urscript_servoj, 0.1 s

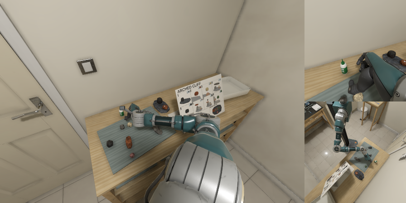R joints -6 59 -12 105 -3 -54 124, 537 -441 85, 65 11 -75, 34 -93 16, 35, tips 16 12 114, 16 80 111, 6 44 74, -10 40 66, -21 39 60. Torso joints 763. Base. Head -57 41. Camera 97 -77 672, 41 -63 -66, -84 -54 0
servoj([-0.1064, 1.0255, -0.2066, 1.8301, -0.0560, -0.9369, 2.1638])
rq_move(162)
set_thumb([0.016, 0.012, 0.114])
set_index([0.016, 0.080, 0.111])
set_middle([0.006, 0.044, 0.074])
set_ring([-0.010, 0.040, 0.066])
set_little([-0.021, 0.039, 0.060])
set_torso([0.763])
set_base([0.000, 0.000, 0.0000])
set_head([-0.9999, 0.7200])

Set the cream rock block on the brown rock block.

servoj([-0.0097, 1.1250, -0.3170, 1.8725, 0.1170, -1.0569, 1.9528])
rq_move(178)
set_thumb([0.016, 0.015, 0.116])
set_index([0.017, 0.074, 0.107])
set_middle([0.006, 0.044, 0.072])
set_ring([-0.010, 0.040, 0.065])
set_little([-0.021, 0.039, 0.059])
set_base([0.000, 0.000, -0.0001])
set_head([-0.9978, 0.7199])
